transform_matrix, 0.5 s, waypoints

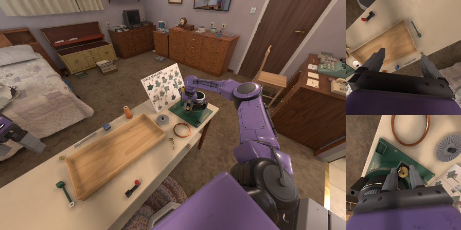R 585 -464 902, 0 0 -100, 50 86 0, 34. L 509 268 1150, 0 0 -100, 45 89 0, 94. Base. Head -32 47. Camera 118 -42 1483, 58 -36 -73, -53 -85 0
right matrix: -0.865 0.502 0.004 0.585 0.502 0.865 0.003 -0.464 -0.002 0.004 -1.000 0.902; gripper: 0.034
left matrix: -0.892 0.452 0.001 0.509 0.452 0.892 0.001 0.268 0.000 0.002 -1.000 1.150; gripper: 0.094
base: 0.000 0.000 0.000
head: -0.558 0.818

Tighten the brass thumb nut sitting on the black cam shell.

right matrix: -0.800 -0.600 -0.003 0.585 -0.600 0.800 0.005 -0.464 0.000 0.006 -1.000 0.902
left matrix: -0.892 0.452 0.001 0.509 0.452 0.892 0.002 0.268 0.000 0.002 -1.000 1.150
